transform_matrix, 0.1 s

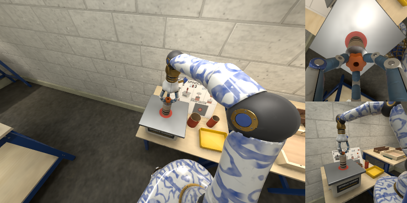R 374 380 337, 0 0 -100, -85 -53 0, 34, tips 0 -25 146, 22 13 146, -22 13 146. Base. Camera 0 200 810, 49 40 -78, 63 -78 0
matrix: 0.528 -0.849 -0.001 0.374 -0.849 -0.528 -0.004 0.380 0.003 0.003 -1.000 0.337; gripper: 0.034; thumb: 0.000 -0.025 0.146; index: 0.022 0.013 0.146; middle: -0.022 0.013 0.146
base: 0.000 0.000 0.000

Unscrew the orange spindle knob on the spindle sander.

matrix: 0.528 -0.849 -0.001 0.374 -0.849 -0.528 -0.004 0.379 0.003 0.003 -1.000 0.341; gripper: 0.019; thumb: 0.000 -0.008 0.138; index: 0.002 0.000 0.134; middle: -0.003 0.000 0.135
